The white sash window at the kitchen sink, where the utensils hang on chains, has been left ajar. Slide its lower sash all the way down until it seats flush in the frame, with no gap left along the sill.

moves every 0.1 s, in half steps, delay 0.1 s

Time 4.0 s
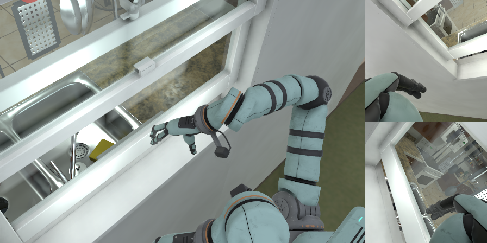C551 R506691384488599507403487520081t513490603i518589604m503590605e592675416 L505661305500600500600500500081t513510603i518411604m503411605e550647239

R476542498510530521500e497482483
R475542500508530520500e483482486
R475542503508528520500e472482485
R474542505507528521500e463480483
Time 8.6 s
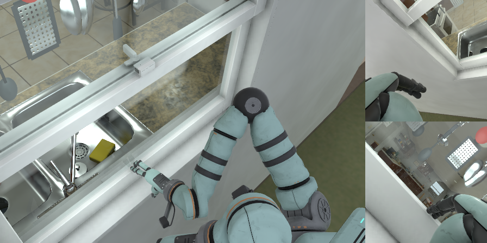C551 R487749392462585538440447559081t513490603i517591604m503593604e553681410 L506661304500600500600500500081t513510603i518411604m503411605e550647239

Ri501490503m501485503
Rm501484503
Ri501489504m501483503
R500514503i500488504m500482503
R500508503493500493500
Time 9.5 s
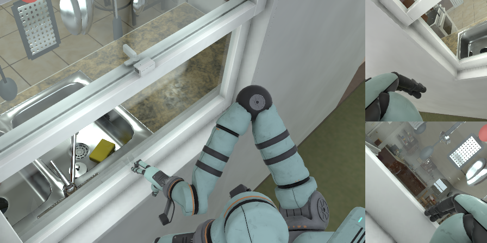C551 R487747392466588534437452561080t513489603i518582606m504582607e556681411 L505661305500600500600500500081t513510603i518411604m503411605e550647239

R533436468486500486500i500505499m500502500
R542436460485500484500i500509498m499512499
R546444455485500484500i500509497m499514498e528492506
R544454454486500486500
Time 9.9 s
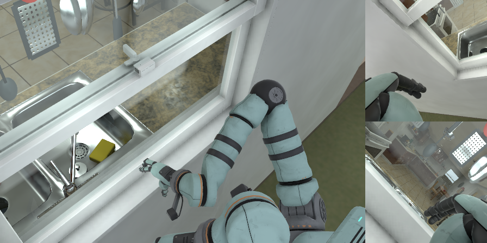C551 R495735385476594524433466566081t513489603i518585606m503582607e565678414 L506661305500600500600500500081t513510603i518411604m503411605e550647239

R542462457487500487500m500505499
R537468464490500487500
R532476469493500490500
R523484478494502494500
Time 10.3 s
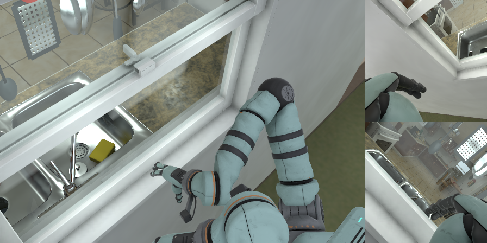C551 R504728376484598515430478568081t513489603i518589604m503590605e569676414 L505661305500600500600500500081t513510603i518411604m503411605e550647239

R516488485496502496500
hold
hold
hold
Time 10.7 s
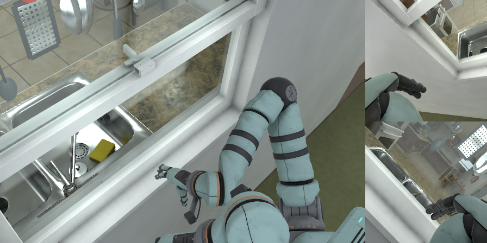C551 R506726374487598513430481569081t513490603i518589604m503590605e570674412 L505661305500600500600500500081t513510603i518411604m503411605e550647239

hold
hold
hold
hold
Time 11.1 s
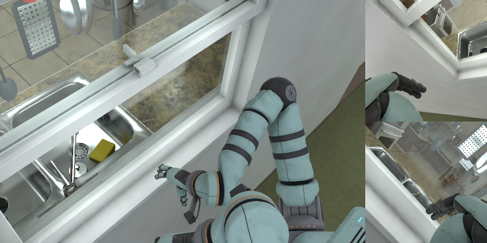C551 R506726374487598513430482569081t513490603i518589604m503590605e570674412 L505661305500600500600500500081t513510603i518411604m503411605e550647239

hold
hold
hold
hold
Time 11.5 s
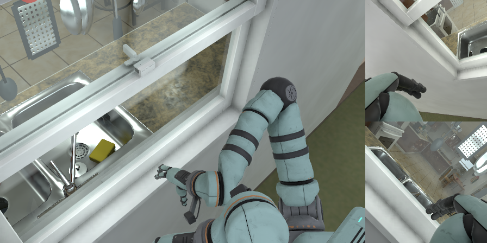C551 R506726374487598513430482569081t513490603i518589604m503590605e570674412 L505661305500600500600500500081t513510603i518411604m503411605e550647239

done
